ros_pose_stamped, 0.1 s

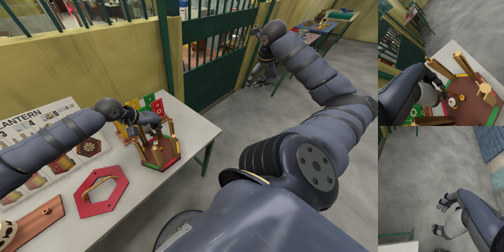R 318 -642 277, 26 16 -95, -41 -88 -26, 36, tips 15 21 124, 24 72 125, 6 72 125, -10 40 66, -21 39 60. L 465 -171 152, 0 -2 -100, 0 100 -2, 0, tips 15 -38 124, 17 -56 125, 6 -43 71, -10 -40 63, -21 -40 57. Base. Camera 109 -52 596, 49 -44 -75, -66 -75 0
right_pose: {position: {x: 0.3179, y: -0.6424, z: 0.2767}, orientation: {x: -0.962, y: 0.224, z: -0.110, w: 0.109}}
right_gripper: {position: 0.0364}
right_thumb: {thumb_x: 0.0145, thumb_y: 0.0209, thumb_z: 0.1244}
right_index: {index_x: 0.0242, index_y: 0.0724, index_z: 0.1254}
right_middle: {middle_x: 0.0060, middle_y: 0.0721, middle_z: 0.1253}
right_ring: {ring_x: -0.0098, ring_y: 0.0400, ring_z: 0.0663}
right_little: {little_x: -0.0211, little_y: 0.0387, little_z: 0.0600}
left_pose: {position: {x: 0.4647, y: -0.1708, z: 0.1525}, orientation: {x: 0.002, y: 1.000, z: -0.011, w: 0.000}}
left_gripper: {position: 0.0000}
left_thumb: {thumb_x: 0.0153, thumb_y: -0.0380, thumb_z: 0.1241}
left_index: {index_x: 0.0167, index_y: -0.0556, index_z: 0.1253}
left_middle: {middle_x: 0.0064, middle_y: -0.0434, middle_z: 0.0711}
left_ring: {ring_x: -0.0099, ring_y: -0.0402, ring_z: 0.0630}
left_little: {little_x: -0.0211, little_y: -0.0400, little_z: 0.0565}
base: {forward: 0.0000, left: 0.0000, turn_left: 0.000}

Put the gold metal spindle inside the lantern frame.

right_pose: {position: {x: 0.3178, y: -0.6423, z: 0.2769}, orientation: {x: -0.962, y: 0.224, z: -0.110, w: 0.109}}
right_gripper: {position: 0.0366}
right_thumb: {thumb_x: 0.0147, thumb_y: 0.0206, thumb_z: 0.1245}
right_index: {index_x: 0.0241, index_y: 0.0725, index_z: 0.1254}
right_middle: {middle_x: 0.0060, middle_y: 0.0722, middle_z: 0.1252}
right_ring: {ring_x: -0.0098, ring_y: 0.0400, ring_z: 0.0664}
right_little: {little_x: -0.0209, little_y: 0.0387, little_z: 0.0599}
left_pose: {position: {x: 0.4633, y: -0.1697, z: 0.1513}, orientation: {x: 0.003, y: 1.000, z: -0.011, w: 0.000}}
left_thumb: {thumb_x: 0.0159, thumb_y: -0.0414, thumb_z: 0.1232}
left_index: {index_x: 0.0171, index_y: -0.0527, index_z: 0.1244}
left_middle: {middle_x: 0.0064, middle_y: -0.0434, middle_z: 0.0710}
left_ring: {ring_x: -0.0100, ring_y: -0.0402, ring_z: 0.0629}
left_little: {little_x: -0.0207, little_y: -0.0400, little_z: 0.0564}
